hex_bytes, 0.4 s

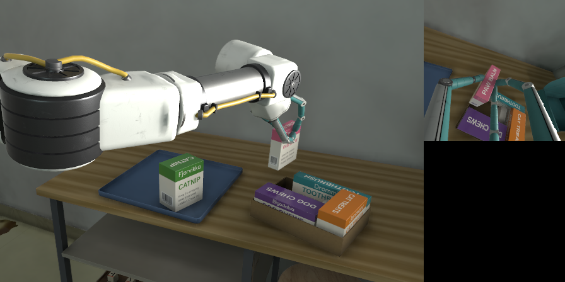R 198 316 855, 48 63 62, 79 0 -61, 18, tips 0 -33 199, 6 3 198, -7 3 199. Base. Camera 510, 1 38 93, 100 -4 0

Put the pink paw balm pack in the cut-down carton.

79D80B8537FA7F7811FBC800800800800800800800800800800800800
